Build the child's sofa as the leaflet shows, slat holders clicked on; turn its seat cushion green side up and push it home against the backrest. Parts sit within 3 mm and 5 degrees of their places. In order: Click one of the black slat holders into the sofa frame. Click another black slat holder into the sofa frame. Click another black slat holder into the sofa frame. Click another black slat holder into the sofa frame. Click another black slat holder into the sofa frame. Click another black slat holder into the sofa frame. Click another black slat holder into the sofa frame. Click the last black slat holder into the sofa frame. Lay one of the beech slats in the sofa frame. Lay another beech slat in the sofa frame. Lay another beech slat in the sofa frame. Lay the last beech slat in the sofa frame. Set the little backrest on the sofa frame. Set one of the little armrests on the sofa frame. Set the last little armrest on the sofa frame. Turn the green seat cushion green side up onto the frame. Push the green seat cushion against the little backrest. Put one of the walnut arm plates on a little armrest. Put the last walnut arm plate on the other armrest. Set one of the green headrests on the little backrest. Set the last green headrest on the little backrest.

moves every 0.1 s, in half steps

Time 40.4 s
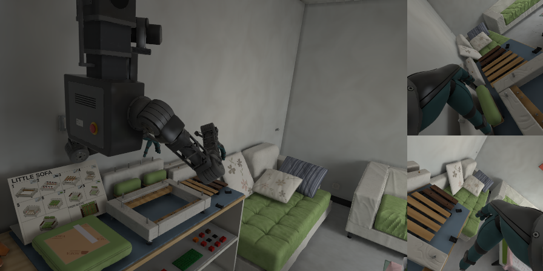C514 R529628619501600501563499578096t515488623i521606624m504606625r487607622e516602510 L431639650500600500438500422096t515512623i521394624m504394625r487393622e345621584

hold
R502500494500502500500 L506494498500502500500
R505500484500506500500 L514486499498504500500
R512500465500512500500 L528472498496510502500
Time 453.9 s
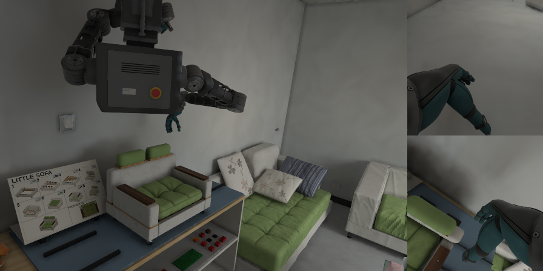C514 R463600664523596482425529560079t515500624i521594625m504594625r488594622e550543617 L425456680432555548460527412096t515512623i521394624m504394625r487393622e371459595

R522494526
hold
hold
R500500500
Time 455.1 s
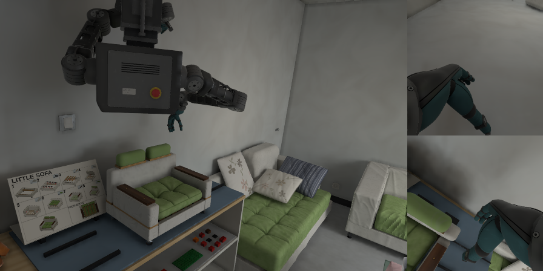C514 R465599667524596482425529560079t515500624i521594625m504594625r488594622e551541617 L425456680432555548460527412096t515512623i521394624m504394625r487393622e371459595

done
